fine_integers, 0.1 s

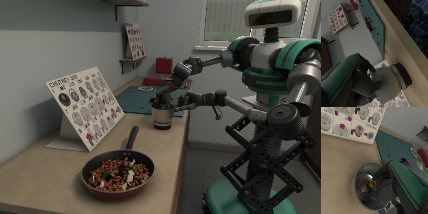R 550 -51 891, -2 4 -100, 49 -87 -5, 15, tips 14 26 125, 15 68 126, 6 43 70, -10 41 62, -21 39 56. L 484 -51 893, 95 3 -31, -3 100 1, 12, tips 15 -28 124, 15 -66 125, 6 -45 62, -10 -43 56, -22 -42 51. Base. Camera 800 934 1244, -22 -92 -32, -97 22 3
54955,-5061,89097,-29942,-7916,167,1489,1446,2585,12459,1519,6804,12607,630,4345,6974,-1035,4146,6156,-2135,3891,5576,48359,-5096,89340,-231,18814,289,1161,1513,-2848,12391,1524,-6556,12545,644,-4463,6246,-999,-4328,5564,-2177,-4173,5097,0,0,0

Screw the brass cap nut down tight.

54949,-5058,89101,-29938,-7921,164,1510,1453,2568,12461,1519,6703,12507,600,4363,7128,-1034,4108,6285,-2135,3891,5776,48361,-5109,89323,-227,18815,290,0,1913,-6312,10816,2150,-2984,10835,643,-4416,6273,-1031,-4274,5576,-2118,-4108,5107,19,16,-2
